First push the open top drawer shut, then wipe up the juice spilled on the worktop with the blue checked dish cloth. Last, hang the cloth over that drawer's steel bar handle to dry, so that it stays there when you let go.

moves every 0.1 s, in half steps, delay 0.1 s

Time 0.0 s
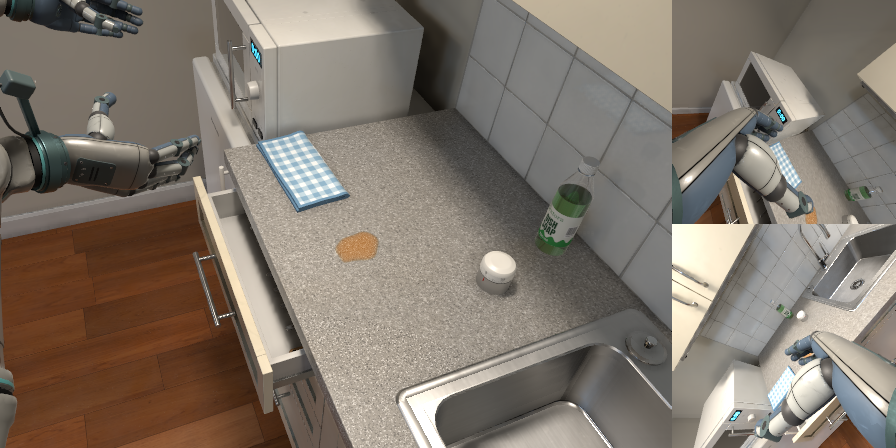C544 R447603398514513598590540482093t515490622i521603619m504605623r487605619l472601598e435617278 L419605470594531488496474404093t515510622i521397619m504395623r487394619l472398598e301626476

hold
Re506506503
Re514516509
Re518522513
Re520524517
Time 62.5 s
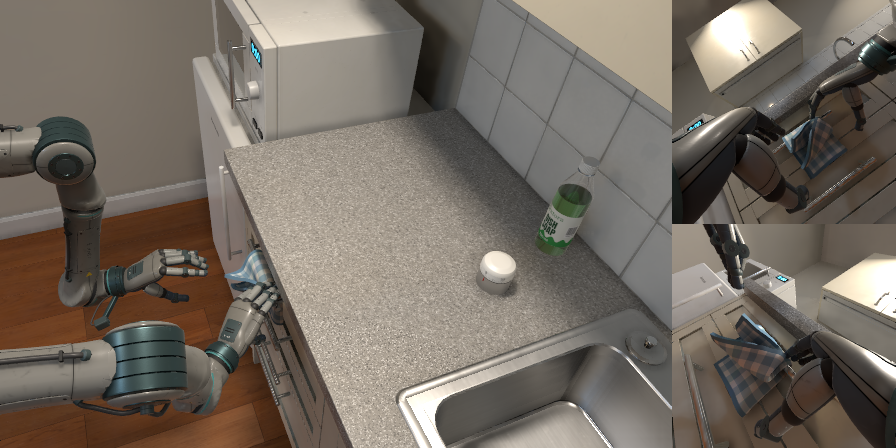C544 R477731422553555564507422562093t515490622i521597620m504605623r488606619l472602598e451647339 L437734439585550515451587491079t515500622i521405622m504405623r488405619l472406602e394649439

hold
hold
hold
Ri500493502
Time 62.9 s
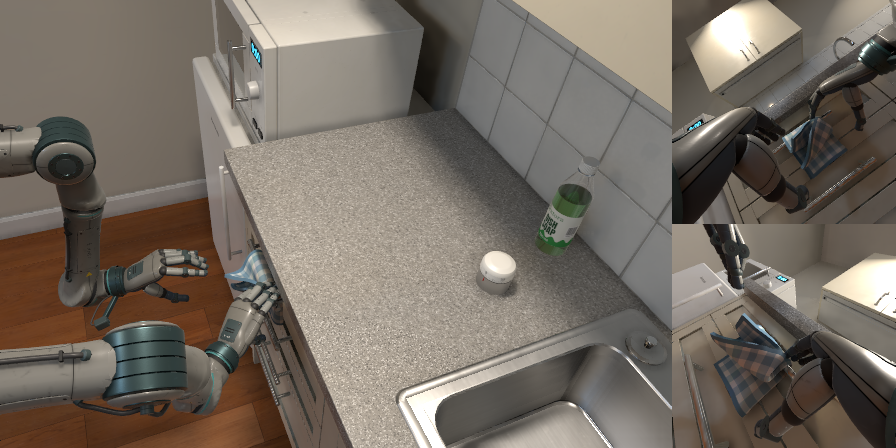C544 R477731422553555564507422562093t515490622i521597620m504605623r488606619l472602598e451647339 L437734439585550515451587491079t515500622i521405622m504405623r488405619l472406602e394649439

hold
hold
R503502501
hold
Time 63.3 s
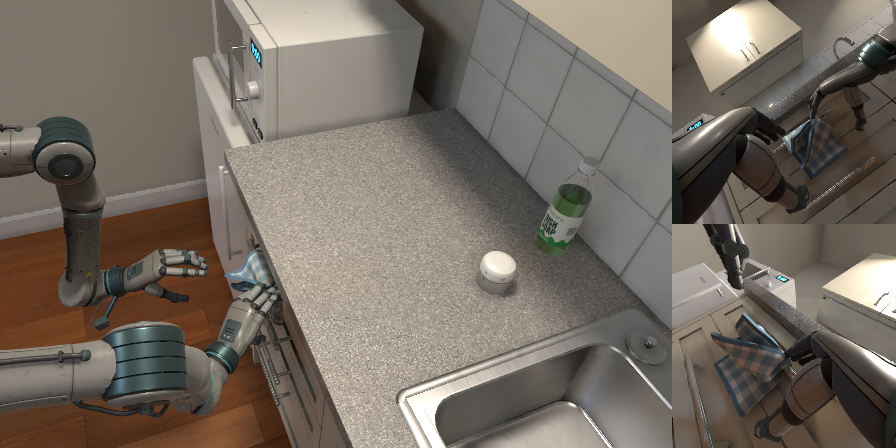C544 R477731422553555564507422562093t515490622i521597621m504605623r488606619l472602598e451647339 L437734439585550515451587491079t515500622i521405622m504405623r488405619l472406602e394649439

Ri499494501
Ri499495500
Ri499496500
hold
hold
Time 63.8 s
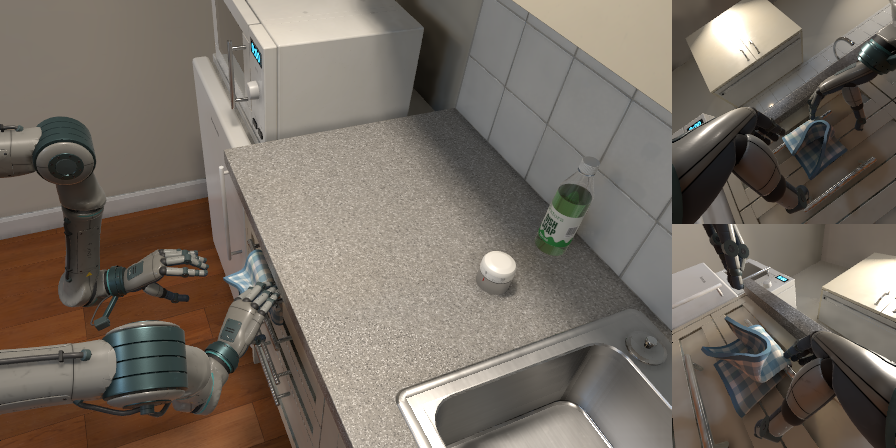C544 R477731422553556564508422562093t515490622i521597620m504605623r488606619l472602598e451646339 L437734439585550515451587491079t515500622i521405622m504405623r488405619l472406602e394649439

Ri500495501
Ri500494501
hold
Ri500493502
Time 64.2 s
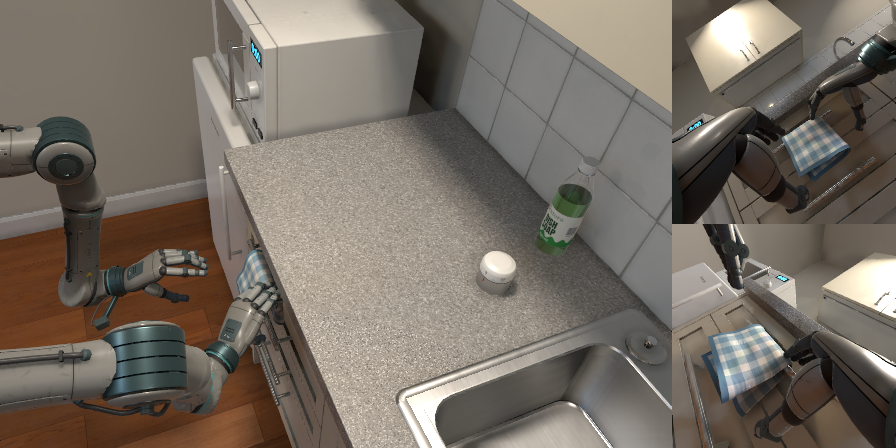C544 R477731422553556564508422562093t515490622i521597620m504605623r488606619l472602598e451646339 L437734439585550515451587491079t515500622i521405622m504405623r488405619l472406602e394649439

Ri499492502
Ri499493501
hold
hold
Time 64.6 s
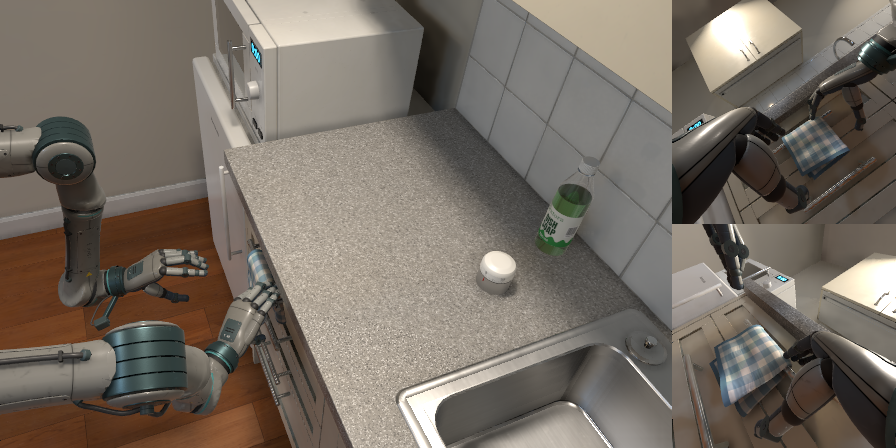C544 R477731422553556564508422562093t515490622i521596621m504605623r488606619l472602598e451646339 L437734439585550515451587491079t515500622i521405622m504405623r488405619l472406602e394649439

hold
hold
hold
Ri500493502
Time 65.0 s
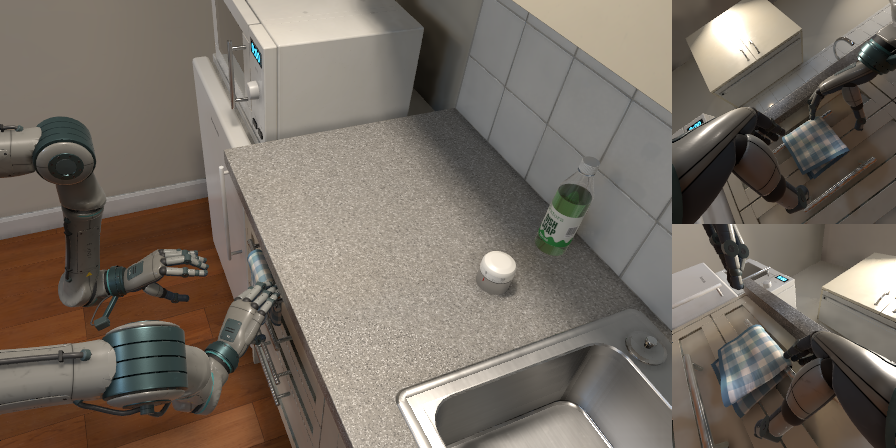C544 R477731422553556564508422562093t515490622i521596620m504605623r488606619l472602598e451646339 L437734439585550515451587491079t515500622i521405622m504405623r488405619l472406602e394649439

hold
hold
Ri500494501
hold
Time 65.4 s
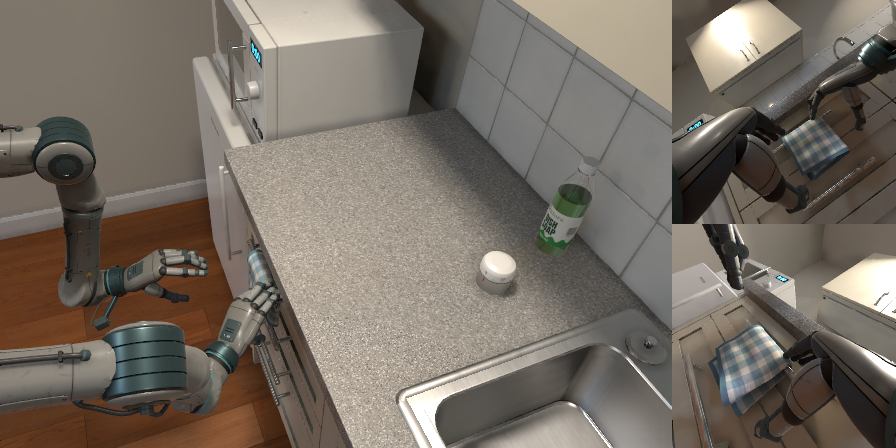C544 R477731422553555564508422562093t515490622i521596621m504605623r488606619l472602598e451646339 L437734439585550515451587491079t515500622i521405622m504405623r488405619l472406602e394649439

Ri500495501
R503502501
Ri500496501
hold
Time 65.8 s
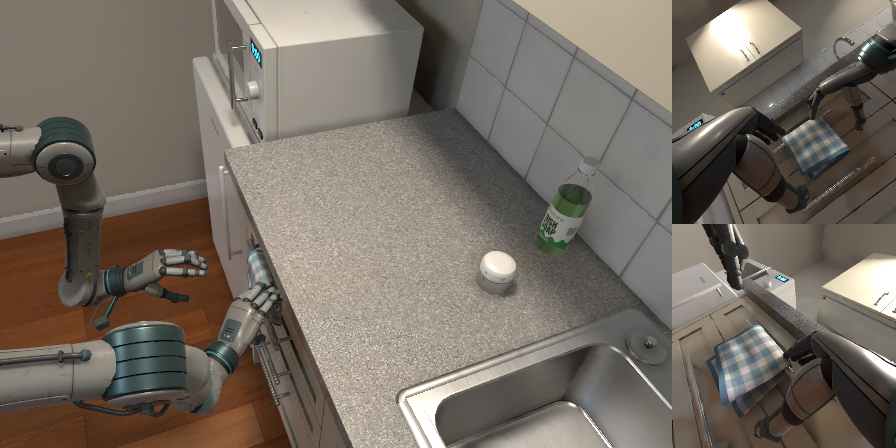C544 R477731422553555564508422562093t515490622i521596621m504605623r488606619l472602598e452646339 L437734439585550515451587491079t515500622i521405622m504405623r488405619l472406602e394649439

hold
Ri500497500
Ri500498500
hold
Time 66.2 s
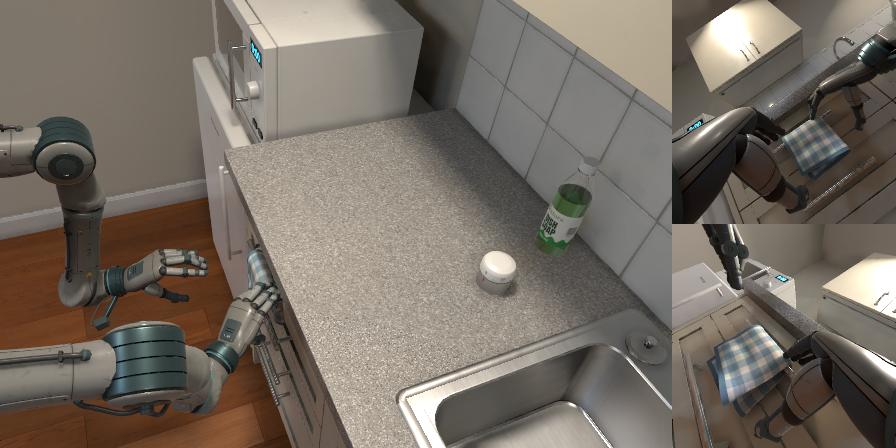C544 R477731422553556564508422562093t515490622i521596621m504605623r488606619l472602598e452646339 L437734439585550515451587491079t515500622i521405622m504405623r488405619l472406602e394649439

R503502501
hold
hold
Ri499496501
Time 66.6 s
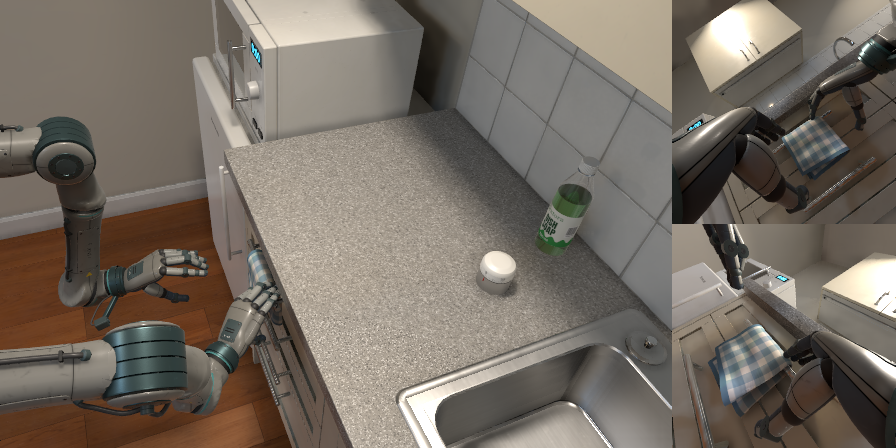C544 R477731422553556564508422562093t515490622i521597621m504605623r488606619l472602598e452646339 L437734439585550515451587491079t515500622i521405622m504405623r488405619l472406602e394649439

hold
hold
Ri500495501
R503504501
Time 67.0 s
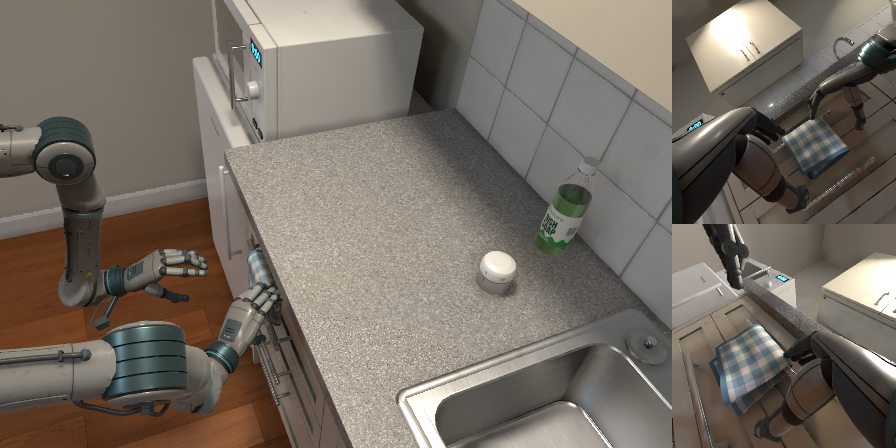C544 R477731422553556564508422562093t515490622i521597621m504605623r488606619l472602598e452646339 L437734439585550515451587491079t515500622i521405622m504405623r488405619l472406602e394649439

hold
hold
R503502501
hold
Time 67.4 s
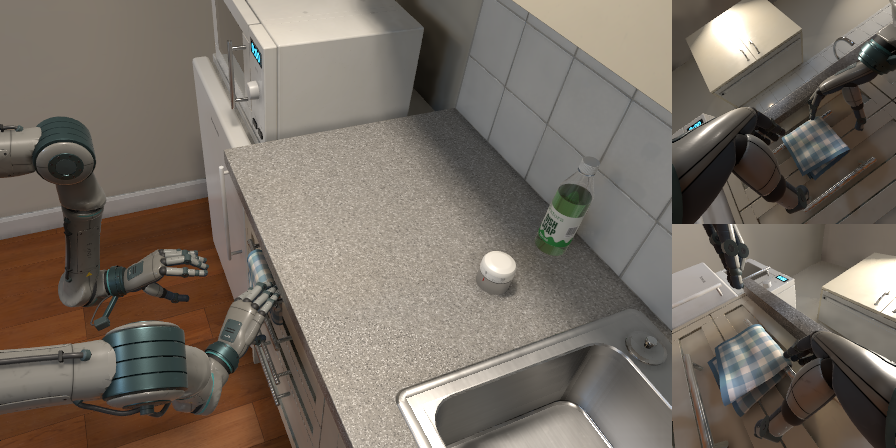C544 R477731422553555564508422562093t515490622i521597621m504605623r488606619l472602598e451646339 L437734439585550515451587491079t515500622i521405622m504405623r488405619l472406602e394649439

Ri499495501
hold
hold
R503504501
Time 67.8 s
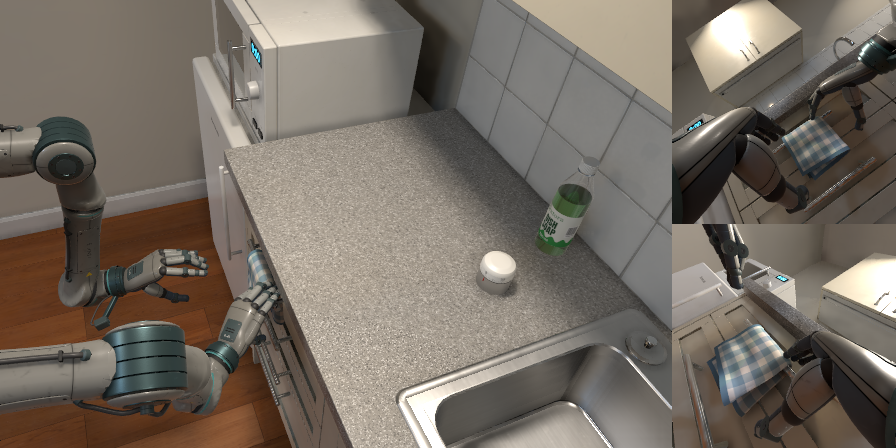C544 R477731422553556564508422562093t515490622i521597621m504605623r488606619l472602598e452646339 L437734439585550515451587491079t515500622i521405622m504405623r488405619l472406602e394649439

hold
hold
hold
hold
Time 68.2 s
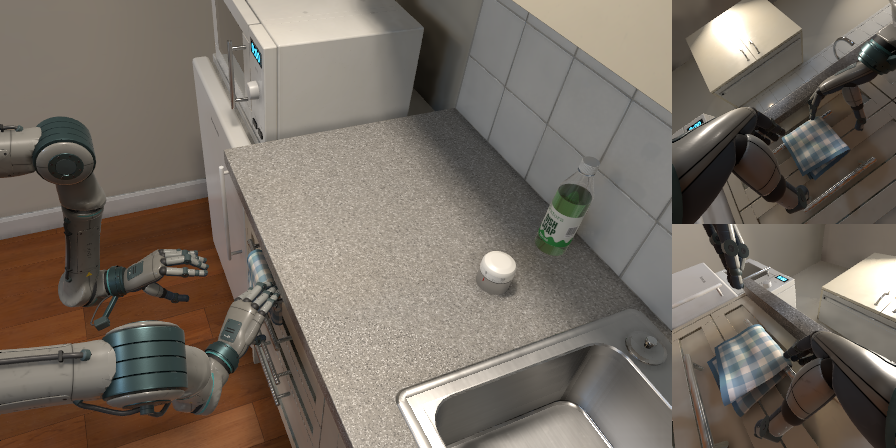C544 R477731422553555564508422562093t515490622i521597621m504605623r488606619l472602598e451646339 L437734439585550515451587491079t515500622i521405622m504405623r488405619l472406602e394649439

hold
hold
hold
hold
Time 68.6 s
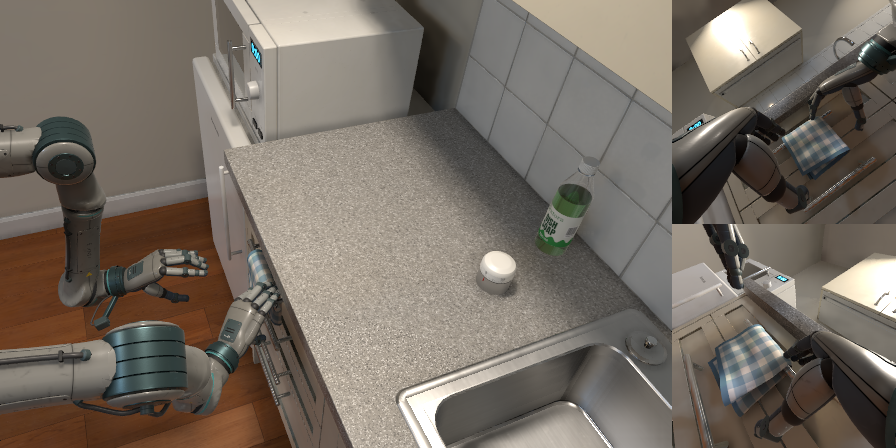C544 R477731422553555564508422562093t515490622i521597621m504605623r488606619l472602598e451646339 L437734439585550515451587491079t515500622i521405622m504405623r488405619l472406602e394649439

hold
hold
hold
hold
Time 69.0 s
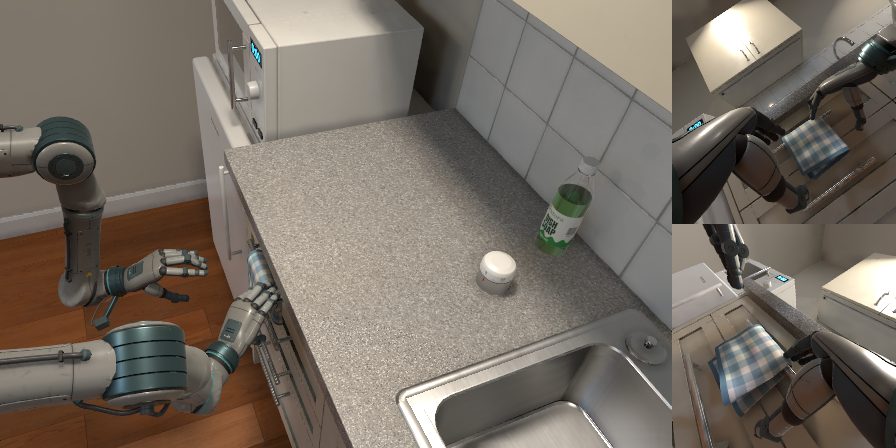C544 R477731422553555564508422562093t515490622i521597621m504605623r488606619l472602598e451646339 L437734439585550515451587491079t515500622i521405622m504405623r488405619l472406602e394649439

hold
hold
hold
hold
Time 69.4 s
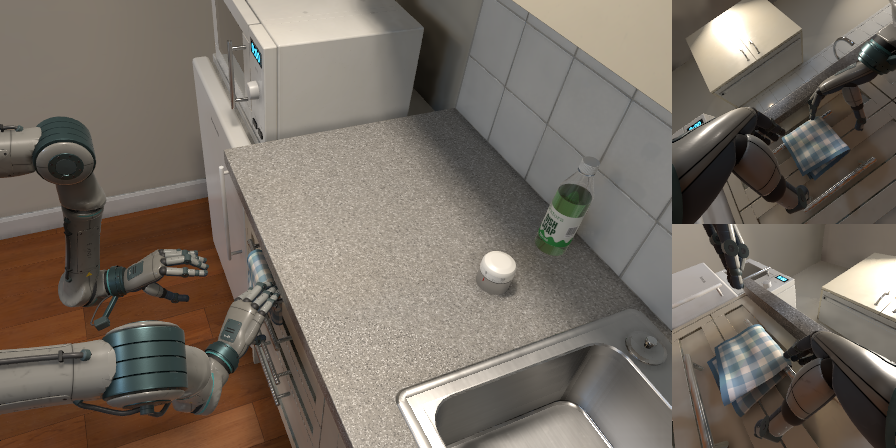C544 R477731422553555564508422562093t515490622i521597621m504605623r488606619l472602598e451646339 L437734439585550515451587491079t515500622i521405622m504405623r488405619l472406602e394649439

hold
Ri500494501
hold
hold
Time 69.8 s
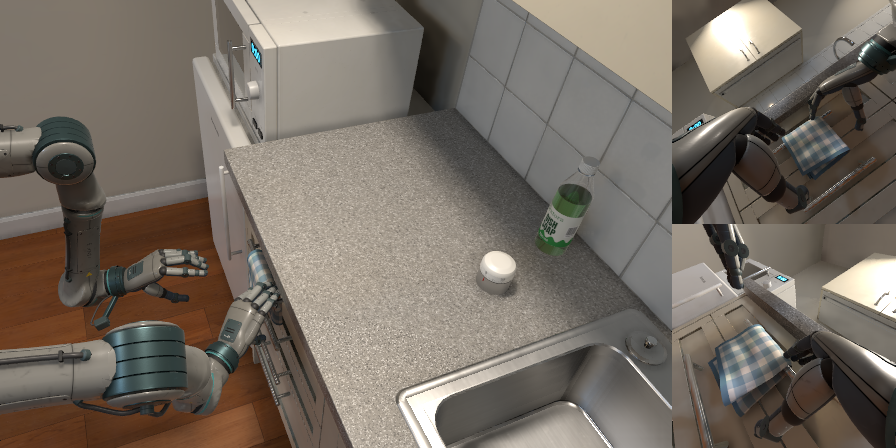C544 R477731422553555564508422562093t515490622i521597621m504605623r488606619l472602598e451646339 L437734439585550515451587491079t515500622i521405622m504405623r488405619l472406602e394649439

hold
hold
hold
hold
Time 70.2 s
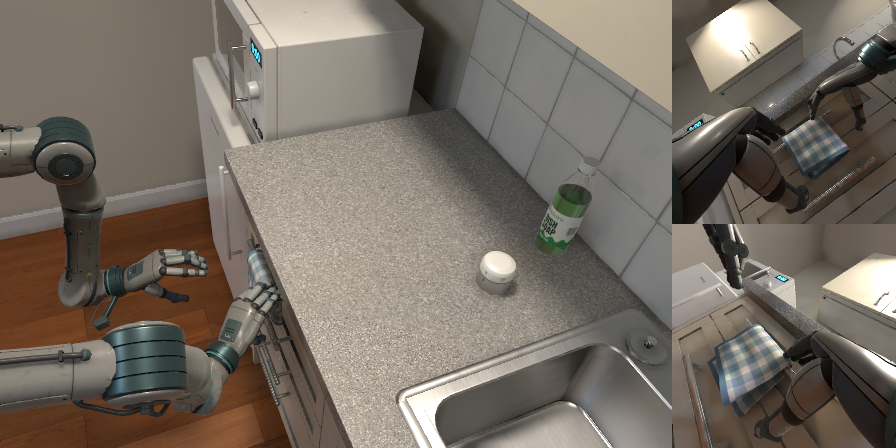C544 R477731422553555564508422562093t515490622i521596621m504605623r488606619l472602598e451646339 L437734439585550515451587491079t515500622i521405622m504405623r488405619l472406602e394649439

Ri500494501
hold
Ri499493501
hold
hold
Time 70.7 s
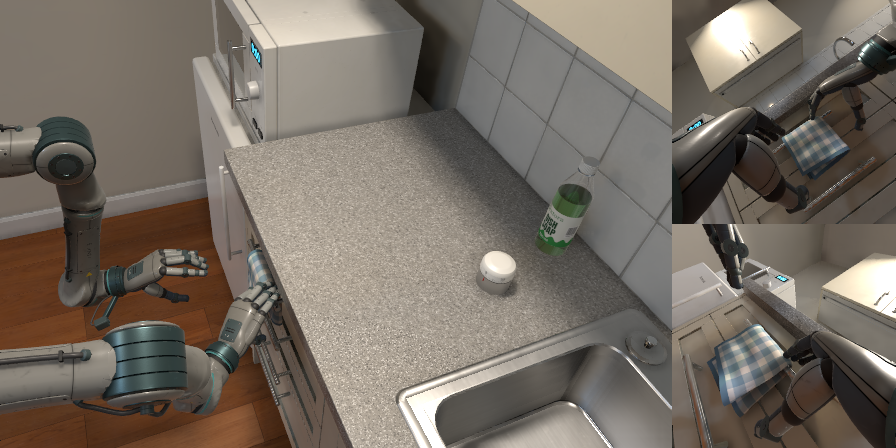C544 R477731422553555564508422562093t515490622i521596621m504605623r488606619l472602598e451646339 L437734439585550515451587491079t515500622i521405622m504405623r488405619l472406602e394649439

hold
hold
hold
R501492497
R499484494498500501500
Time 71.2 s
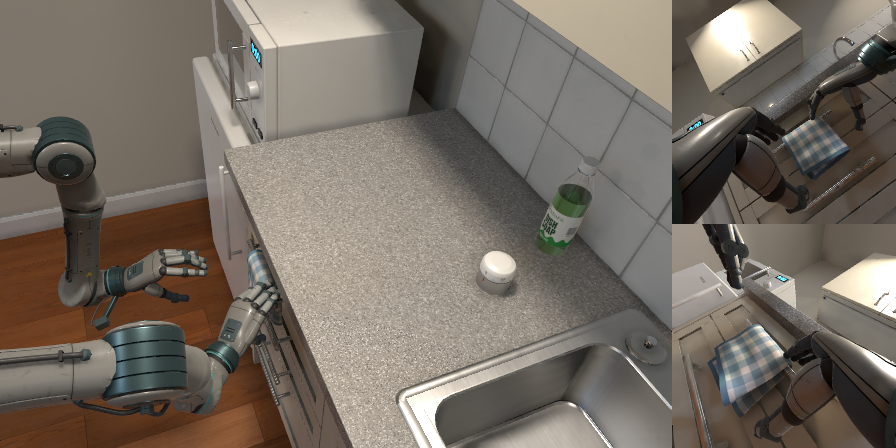C544 R477731422553555564508422562093t515490622i521596621m504605623r488606619l472602598e451646339 L437734439585550515451587491079t515500622i521405622m504405623r488405619l472406602e394649439

R495480482i500495501
R491482469498500501500
R488488455i501508499
R482496444500502500500i501513498
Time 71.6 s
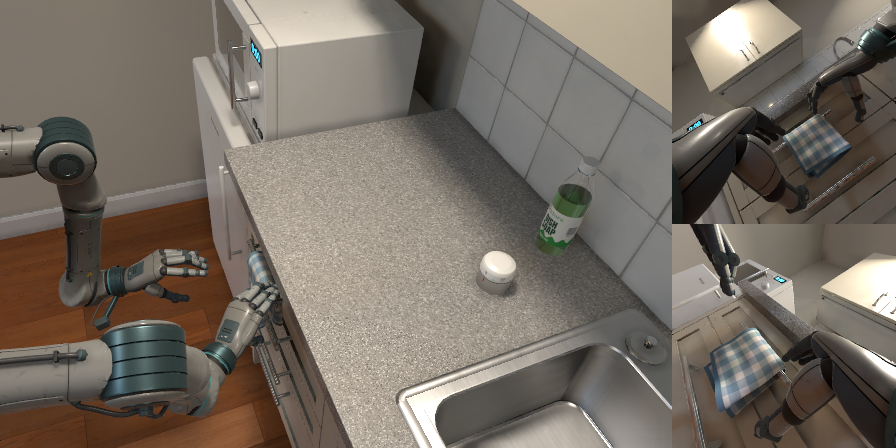C544 R476727418553556563508422563092t515490622i520590622m504605623r488606619l472602598e452642336 L438734439585550515451587491079t515500622i521405622m504405623r488405619l472406602e394649439

R472502433504506503500i501512497
R463504429507512505500
R450508425514520509500
R442510429517524511500
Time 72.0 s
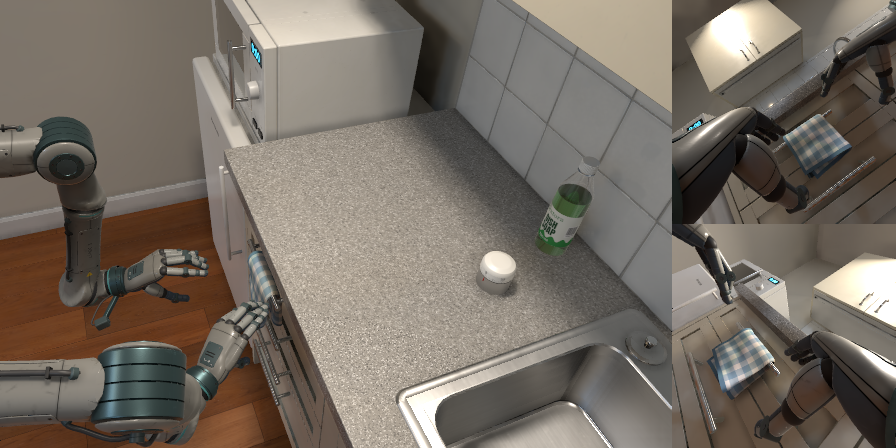C544 R470727404555556562513421560093t515490622i522603619m504605623r488606619l472602598e454641327 L438734439585550515451587491079t515500622i521405622m504405623r488405619l472406602e394649439

R443512430517526511500e495554444
R450510438514524510500
R463508454511518508500
R477504474507510505500
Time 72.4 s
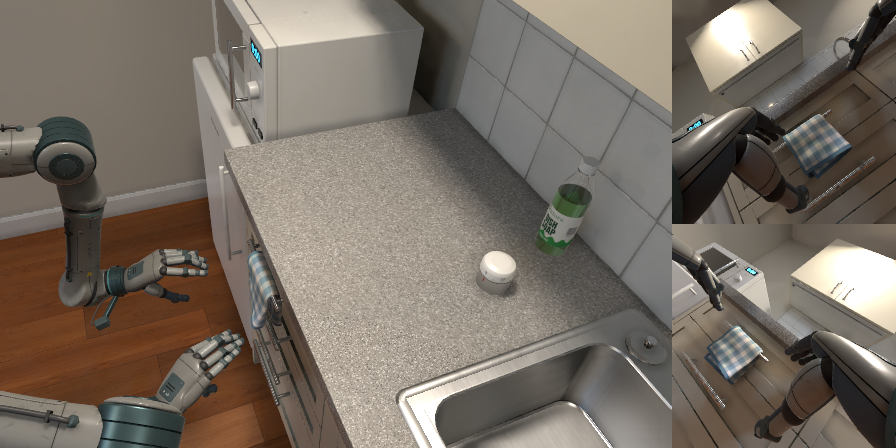C544 R459729389561554558529417547093t515490622i522604619m504605623r488606619l472602598e453651316 L438734439585550515451587491079t515500622i521405622m504405623r488405619l472406602e394649439

R490502489504504503500 L500500500
hold
hold
hold
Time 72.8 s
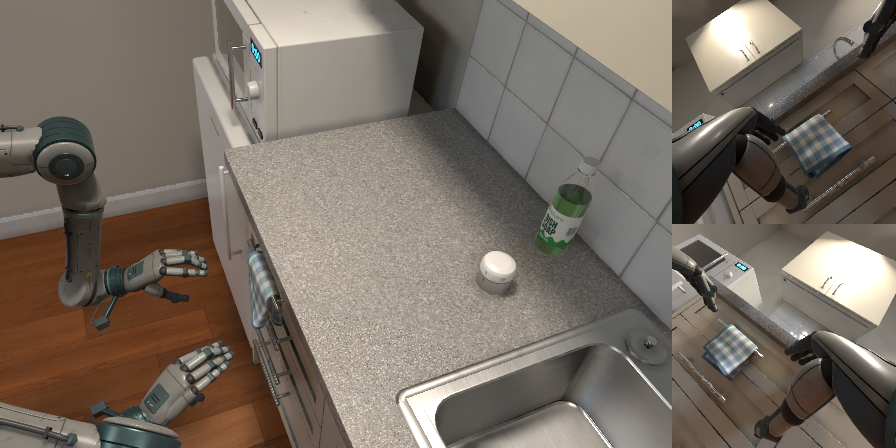C544 R456729385563554556534416542093t515490622i522604619m504605623r488606619l472602598e452654313 L438734439585550515451587491079t515500622i521405622m504405623r488405619l472406602e394649439

hold
hold
hold
hold
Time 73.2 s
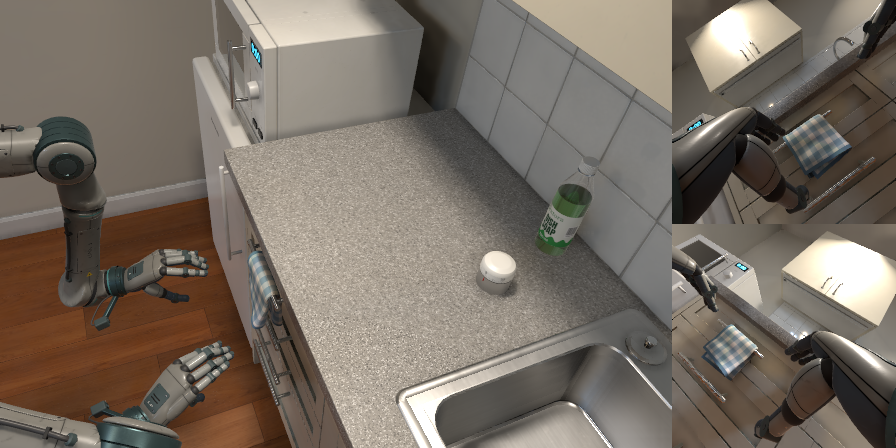C544 R456729385563554556534416543093t515490622i522604619m504605623r488606619l472602598e452654313 L438734439585550515451587491079t515500622i521405622m504405623r488405619l472406602e394649439

hold
hold
hold
hold
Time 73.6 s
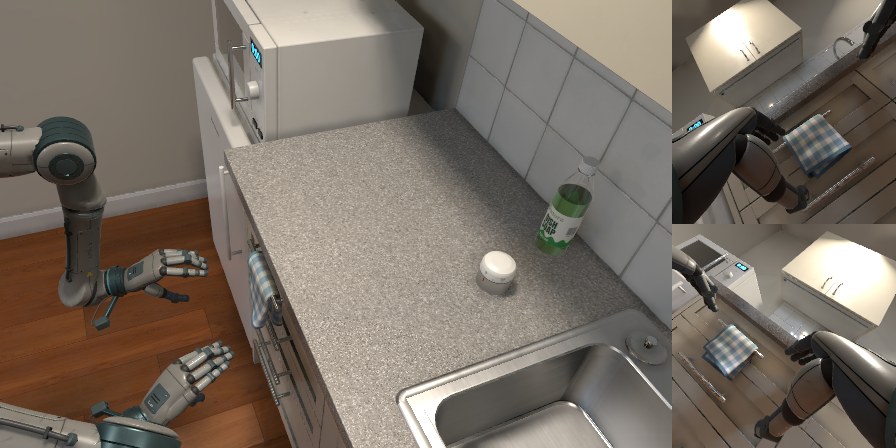C544 R456729385563554556534416543093t515490622i522604619m504605623r488606619l472602598e452654313 L438734439585550515451587491079t515500622i521405622m504405623r488405619l472406602e394649439

done
